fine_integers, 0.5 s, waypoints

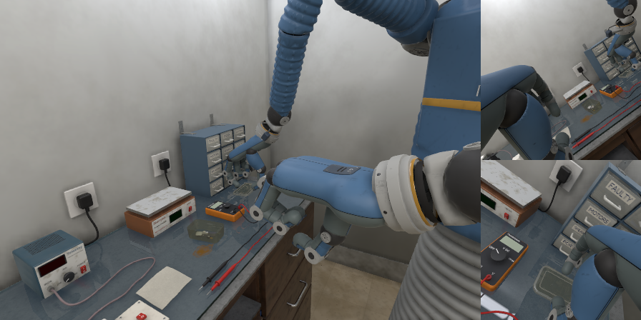R 591 -471 48, -3 3 -100, 73 -68 -4, 32, tips 29 35 180, 30 115 181, 10 71 111, -18 66 98. L 641 62 183, 28 -42 -86, -49 71 -50, 22, tips 29 -42 177, 31 -109 179, 11 -70 119, -18 -65 106. Camera 797 471 458, -19 -94 -30, -98 21 -5
59063,-47108,4823,-28427,-12453,265,3150,2925,3516,17969,3010,11462,18072,1049,7052,11052,-1840,6604,9775,64122,6243,18340,-8574,27629,-7471,2189,2940,-4152,17666,3084,-10855,17862,1083,-7007,11927,-1824,-6480,10620

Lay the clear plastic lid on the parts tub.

62599,-43258,8703,-25380,-17625,424,1624,2955,3896,17855,3060,11111,17961,1046,7004,11115,-1838,6606,9764,64143,6229,18312,-8559,27617,-7464,2181,2947,-4128,17664,3081,-10852,17855,1084,-7018,11902,-1850,-6478,10551
